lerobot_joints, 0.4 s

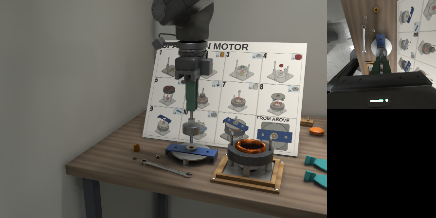R joints -63 32 85 0 64 -27, 336 403 139, 0 0 -100, 100 1 0, 7. Torso joints 435. Base. Camera -423 157 383, 88 37 -30, 38 -92 -2
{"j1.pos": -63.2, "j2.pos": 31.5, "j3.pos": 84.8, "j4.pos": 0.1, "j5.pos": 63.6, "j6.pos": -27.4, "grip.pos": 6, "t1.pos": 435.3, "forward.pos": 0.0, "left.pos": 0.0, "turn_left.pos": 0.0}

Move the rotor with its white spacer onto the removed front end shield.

{"j1.pos": -63.1, "j2.pos": 31.8, "j3.pos": 85.2, "j4.pos": 0.1, "j5.pos": 63.0, "j6.pos": -27.5, "grip.pos": 0, "t1.pos": 435.4, "forward.pos": 0.0, "left.pos": 0.0, "turn_left.pos": 0.0}
